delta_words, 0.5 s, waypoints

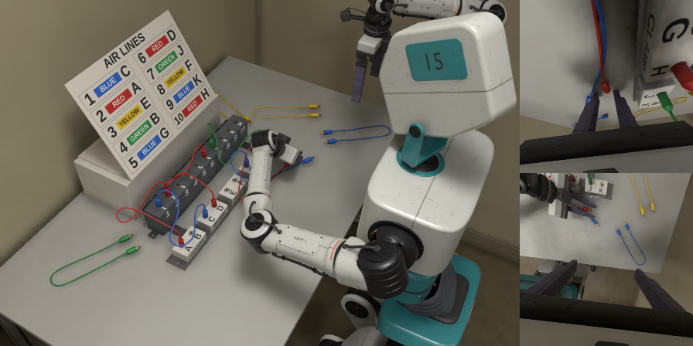R 303 869 1180, 0 100 0, 50 0 87, 128. L 116 1154 1183, 39 74 55, -82 0 58, 32. Base. Camera 1173, 1 72 69, 100 -1 0

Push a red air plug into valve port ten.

R right 0 L left 23 down 1 near 23 tipaway 0
